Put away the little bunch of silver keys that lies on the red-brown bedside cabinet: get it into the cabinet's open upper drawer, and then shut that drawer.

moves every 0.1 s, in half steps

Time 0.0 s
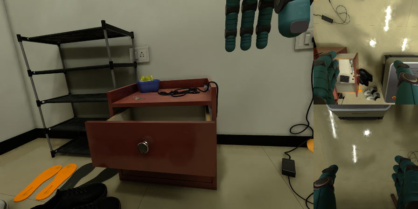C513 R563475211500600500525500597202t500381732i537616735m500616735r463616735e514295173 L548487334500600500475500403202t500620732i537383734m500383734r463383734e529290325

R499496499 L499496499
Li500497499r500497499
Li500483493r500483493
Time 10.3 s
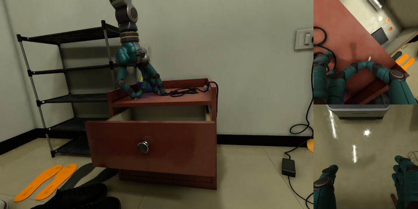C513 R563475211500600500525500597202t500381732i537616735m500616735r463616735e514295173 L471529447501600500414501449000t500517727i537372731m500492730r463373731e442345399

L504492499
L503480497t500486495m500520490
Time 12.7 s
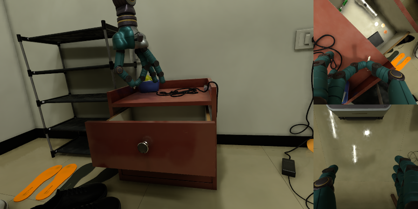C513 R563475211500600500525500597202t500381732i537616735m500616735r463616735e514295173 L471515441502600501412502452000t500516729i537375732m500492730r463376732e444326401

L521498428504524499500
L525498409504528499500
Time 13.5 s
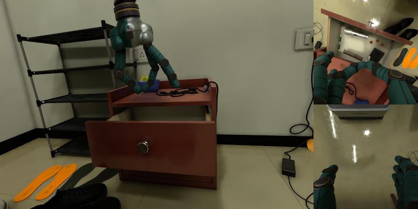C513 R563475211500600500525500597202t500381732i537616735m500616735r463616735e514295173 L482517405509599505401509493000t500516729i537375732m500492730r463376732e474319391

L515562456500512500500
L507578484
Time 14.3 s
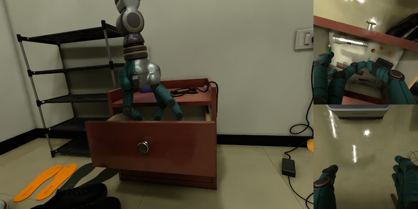C513 R563475211500600500525500597202t500381732i537616735m500616735r463616735e514295173 L485552400508600504400508501000t500516729i537375732m500492730r463376732e472354387

L500562506
L500544506
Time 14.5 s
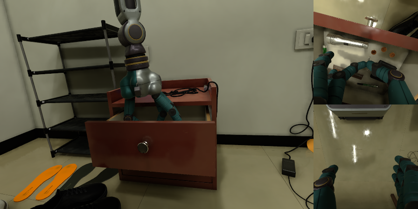C513 R563475211500600500524500597202t500381732i537616735m500616735r463616735e514295173 L486560401508600504400508501000t500516729i537375732m500492730r463376732e469362386

L500532506
L500524503
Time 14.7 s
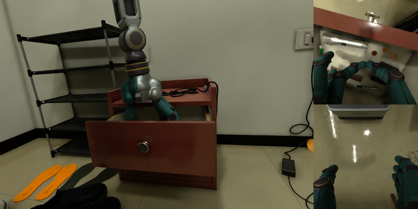C513 R563475211500600500524500597202t500381732i537616735m500616735r463616735e514295173 L486563401508600504400508501000t500516729i537375732m500492730r463376732e467367385

L499522501
L500520503
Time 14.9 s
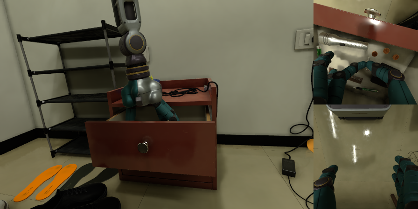C513 R563475211500600500524500597202t500381732i537616735m500616735r463616735e514295173 L486566401509600504400509501000t500516729i537375732m500492730r463376732e466370384

L499520504
L499512501
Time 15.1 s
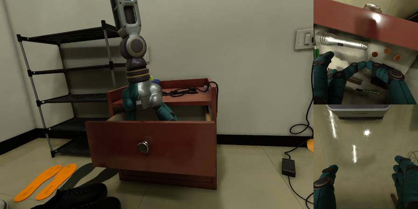C513 R563475211500600500524500597202t500381732i537616735m500616735r463616735e514295173 L486569402509600504400509501000t500516729i537375732m500492730r463376732e464373383

L497502500
hold
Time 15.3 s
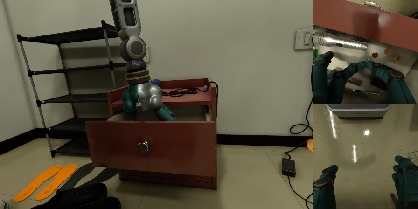C513 R563475211500600500525500597202t500381732i537616735m500616735r463616735e514295173 L486570402509600504400509501000t500516729i537375732m500492730r463376732e464373383

hold
hold
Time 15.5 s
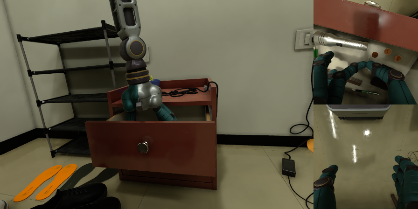C513 R563475211500600500525500597202t500381732i537616735m500616735r463616735e514295173 L486570402509599505400509501000t500516729i537375732m500492730r463376732e464373383

hold
hold
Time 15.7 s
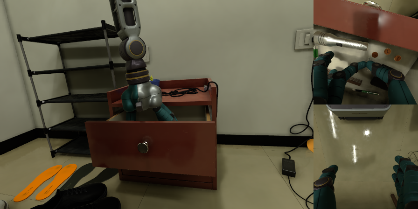C513 R563475211500600500525500597202t500381732i537616735m500616735r463616735e514295173 L486570402509599505400509501000t500516729i537375732m500492730r463376732e464373383

Lt500486495m500521490
Lt500492496i500493496m500514493r500493496
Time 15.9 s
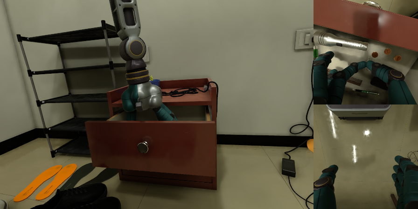C513 R563475211500600500525500597202t500381732i537616735m500616735r463616735e514295173 L486570402509599505400509501000t500516729i537375732m500492730r463376732e464373383

Lt500505500i500478488m500495500r500478488
Lt500517503i500472484m500480504r500468481
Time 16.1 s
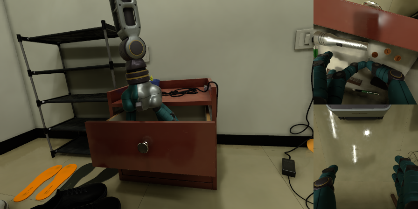C513 R563475211500600500525500597202t500381732i537616735m500616735r463616735e514295173 L486570402509599505400509501000t500516728i537367728m500491730r463367728e464373383

Lt500519504i500474483m500476505r500474483
Lt500515503i500483487r500482486
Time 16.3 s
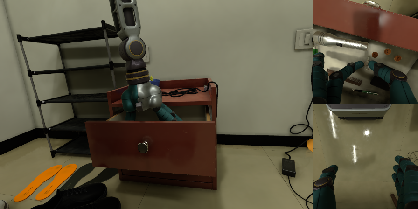C513 R563475211500600500525500597202t500381732i537616735m500616735r463616735e514295173 L486570402509599505400509501023t500527731i537346716m500476733r463344714e464373383

Lt500507501m500492501r500493494
Lt500505501r500494494
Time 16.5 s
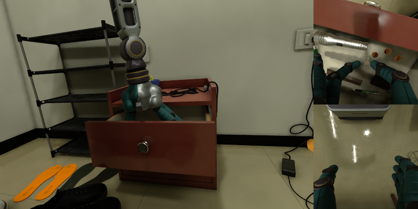C513 R563475211500600500525500597202t500381732i537616735m500616735r463616735e514295173 L486570402509599505400509501036t500532731i537342713m500468735r463342712e464373383

Li500494494r500494494
L500486497t500504501i500494494
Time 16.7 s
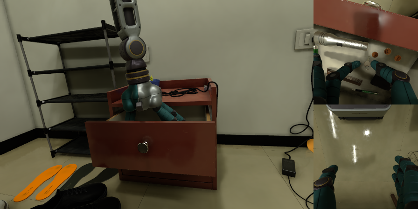C513 R563475211500600500525500597202t500381732i537616735m500616735r463616735e514295173 L486570402509599505400509501037t500533732i537341711m500468735r463339709e464373383

L499470496i500494494
L500452494t500501500i500494494
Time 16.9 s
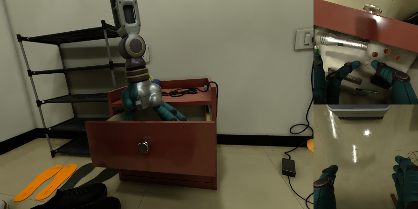C513 R563475211500600500524500597202t500381732i537616735m500616735r463616735e514295173 L486567402509599505400509501039t500536732i537342712m500468735r463336707e466370383

L497440492t500499500
L499422490
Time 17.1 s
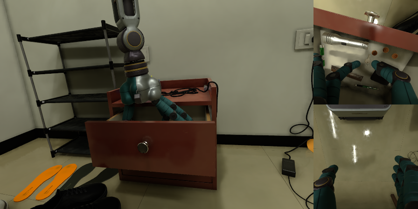C513 R563475211500600500524500597202t500381732i537616735m500616735r463616735e514295173 L485561401510599506400510501039t500536732i537342712m500468735r463336706e470364384

L500406489
L499396487i500493494
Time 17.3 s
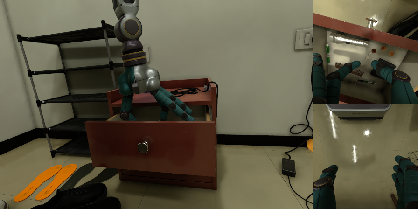C513 R563475211500600500525500597202t500381732i537616735m500616735r463616735e514295173 L485552400510599506401510501038t500535732i537342712m500468735r463336706e475354386

L497396486r500501501
L499404487r500499500
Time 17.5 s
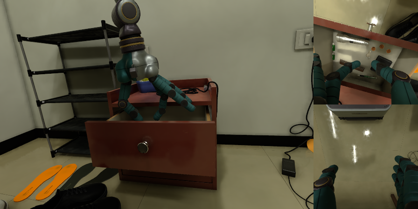C513 R563475211500600500525500597202t500381732i537616735m500616735r463616735e514295173 L485541399510599507401510501038t500535732i537338709m500468735r463336707e479343386

L497418489
L497438492
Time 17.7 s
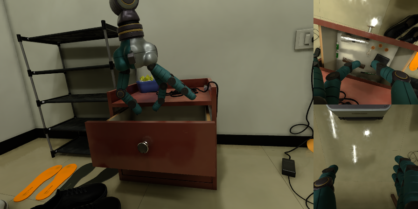C513 R563475211500600500525500597202t500381732i537616735m500616735r463616735e514295173 L485532398510599506401510501038t500535732i537336707m500468735r463335706e481334386

L499454493
L500474494
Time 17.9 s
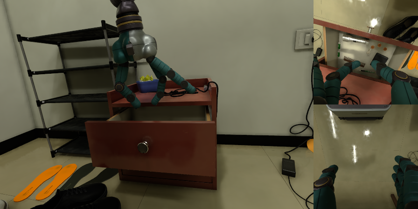C513 R563475211500600500525500597202t500381732i537616735m500616735r463616735e514295173 L485527398510599506400510501038t500535732i537336707m500468735r463336707e481329387

hold
hold
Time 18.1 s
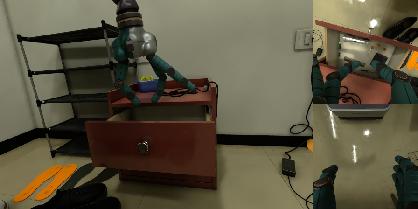C513 R563475211500600500525500597202t500381732i537616735m500616735r463616735e514295173 L485526397509599505400509501038t500535732i537336706m500468735r463336707e481328387

hold
hold
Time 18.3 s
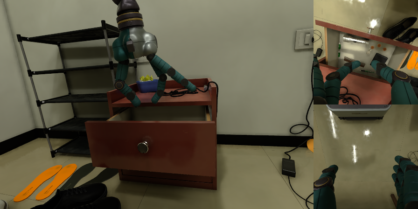C513 R563475211500600500525500597202t500381732i537616735m500616735r463616735e514295173 L485526397509599505400509501038t500535732i537336706m500468735r463336707e481328387

hold
hold
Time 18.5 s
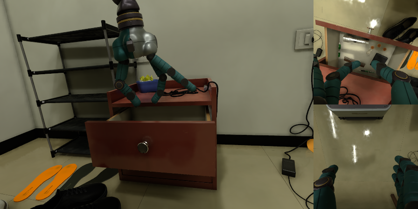C513 R563475211500600500525500597202t500381732i537616735m500616735r463616735e514295173 L485526397509599505400509501038t500535732i537336706m500468735r463336707e480328387

hold
hold
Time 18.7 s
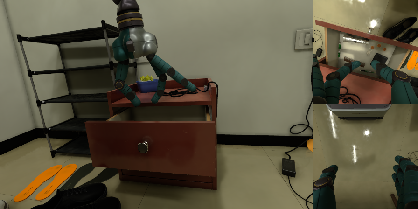C513 R563475211500600500525500597202t500381732i537616735m500616735r463616735e514295173 L485526397509599505400509501038t500535732i537336706m500468735r463336707e480328387

hold
hold
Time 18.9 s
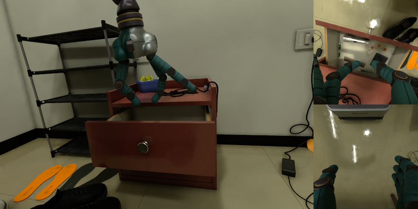C513 R563475211500600500525500597202t500381732i537616735m500616735r463616735e514295173 L485526397509599505400509501038t500535732i537336706m500468735r463336707e480328387

hold
hold
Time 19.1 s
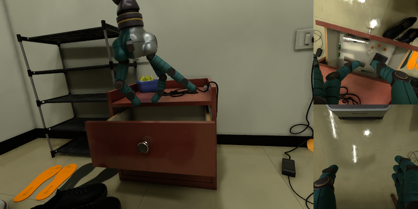C513 R563475211500600500525500597202t500381732i537616735m500616735r463616735e514295173 L485526397509599505400509501038t500535732i537336706m500468735r463336707e480328387

hold
hold
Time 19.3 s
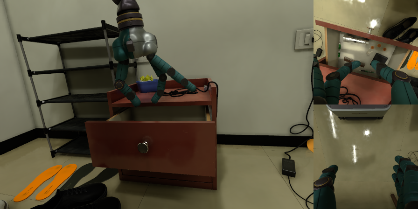C513 R563475211500600500525500597202t500381732i537616735m500616735r463616735e514295173 L485526397509599505400509501038t500535732i537336706m500468735r463336707e480328387

hold
hold
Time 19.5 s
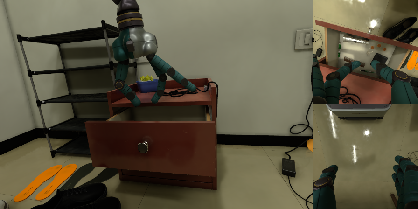C513 R563475211500600500525500597202t500381732i537616735m500616735r463616735e514295173 L485526397509599505400509501038t500535732i537336706m500468735r463336707e480328387

L496496484504504501500
L493496468508510503500
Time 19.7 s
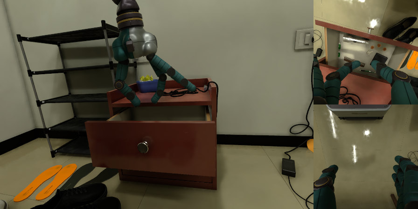C513 R563475211500600500525500597202t500381732i537616735m500616735r463616735e514295173 L485526396509599505400509502038t500535732i537336706m500468735r463336707e482328386

L491498446514514503500e606524427
R499496499 L487498434520518503500e621532406
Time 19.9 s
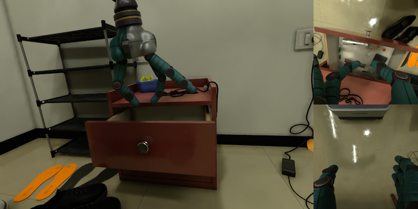C513 R563475211500600500525500597202t500381732i537616735m500616735r463616735e514295173 L484526393509599508401509506038t500535732i537336706m500468735r463336707e491329380

L480500421525522503500e625544390
L478498414530524504500e618562378
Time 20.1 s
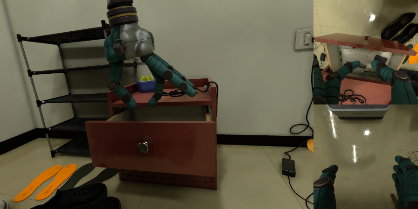C513 R563475211500600500524500597202t500381732i537616735m500616735r463616735e514295173 L482526384510598516402508515038t500535732i537335706m500468735r463336707e502333371

L476500411530524504500e611574365
L476502411530524504500
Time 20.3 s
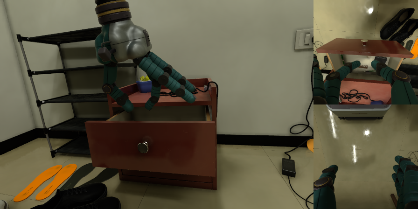C513 R563475211500600500525500597202t500381732i537616735m500616735r463616735e514295173 L480526375512596524403506524038t500535732i537335706m500468735r463336707e513339359

L477508418530526501500
L480518429528524500500
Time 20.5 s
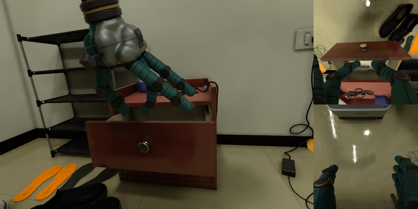C513 R563475211500600500525500597202t500381732i537616735m500616735r463616735e514295173 L478527367514594532406503533038t500535732i537335706m500468735r463336707e521349345

L484544453520514500500
L490570473
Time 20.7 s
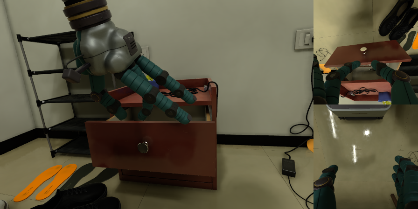C513 R563475211500600500525500597202t500381732i537616735m500616735r463616735e514295173 L476531362517591538408501539038t500535732i537335706m500468735r463336707e523359335

L496578490503502500500e482572479
R499498501 L499566499e479554493
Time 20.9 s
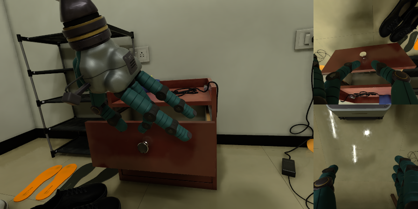C513 R563475211500600500525500597202t500381732i537616735m500616735r463616735e514295173 L476538361517591539408500539038t500535732i537335706m500468735r463336707e521368332

L501544510
L504522521
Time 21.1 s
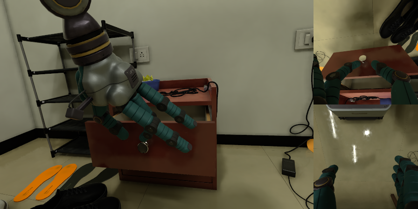C513 R563475211500600500525500597202t500381732i537616735m500616735r463616735e514295173 L476545361517590539408500540038t500535732i537335706m500468735r463336707e519372332

L507506530
R499496499 L506498534
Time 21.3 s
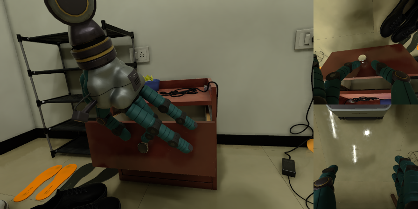C513 R563475211500600500525500597202t500381732i537616735m500616735r463616735e514295173 L477547365517590539408500540038t500535732i537335706m500468735r463336707e518372333

L509496540
L512494548
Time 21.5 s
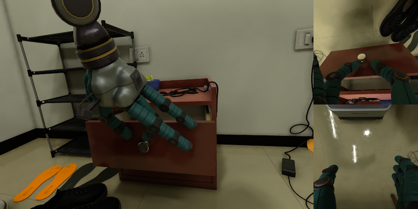C513 R563475211500600500524500597202t500381732i537616735m500616735r463616735e514295173 L477547368517591538408500540037t500534732i537335706m500468735r463336707e518371336

L514496559t500501500
L514496565
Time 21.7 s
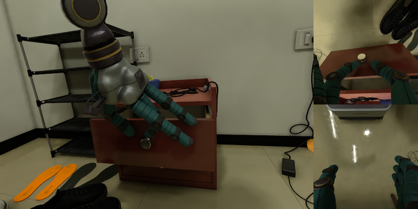C513 R563475211500600500524500597202t500381732i537616735m500616735r463616735e514295173 L479547374517591538408500540037t500534732i537335706m500468735r463336707e517370339

L516494569e485484538
L517494571
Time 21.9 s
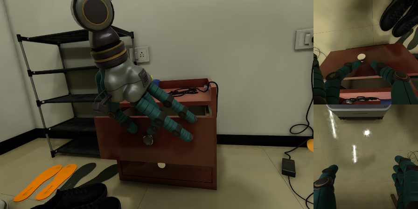C513 R563475211500600500524500597202t500381732i537616735m500616735r463616735e514295173 L480547379517591538408500540037t500533732i537335706m500468735r463336707e515368343

L516494569t500502500
L516494569
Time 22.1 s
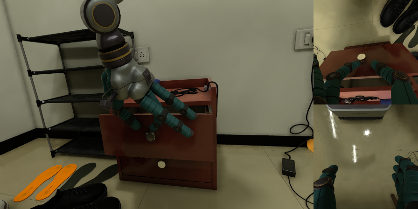C513 R563475211500600500525500597202t500381732i537616735m500616735r463616735e514295173 L482547388517591538408500540037t500533732i537335706m500468735r463336707e513366346

L516494569
L516494569
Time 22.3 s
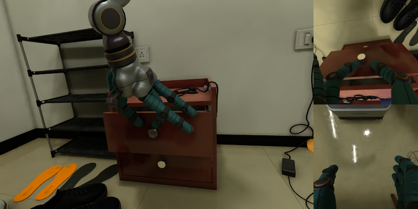C513 R563475211500600500525500597202t500381732i537616735m500616735r463616735e514295173 L484547395517591538408500540037t500534731i537335706m500468735r463336707e512365350

L514494568t500502501
L513494566t500503501
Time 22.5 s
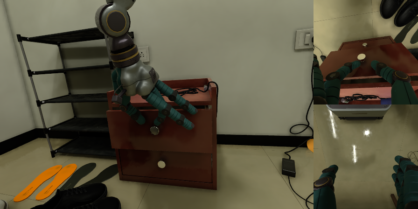C513 R563475211500600500524500597202t500381732i537616735m500616735r463616735e514295173 L486547402517591538408500540037t500534731i537335706m500468735r463336707e510364353

L512494559
L509494548
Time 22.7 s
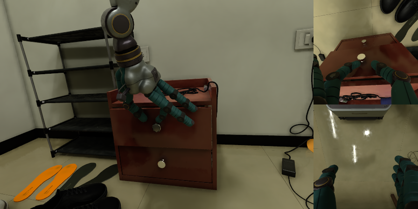C513 R563475211500600500524500597202t500381732i537616735m500616735r463616735e514295173 L487547407517591538408500540037t500534731i537335706m500468735r463336707e507363356

L507494535
L506494525
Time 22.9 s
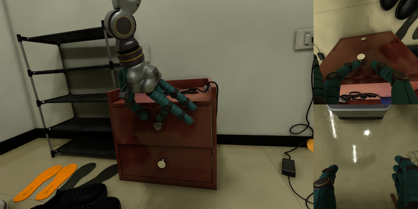C513 R563475211500600500525500597202t500381732i537616735m500616735r463616735e514295173 L488547412517591538408500540038t500534732i537335706m500468735r463336707e506363358

L506494523
L504494521t500502501
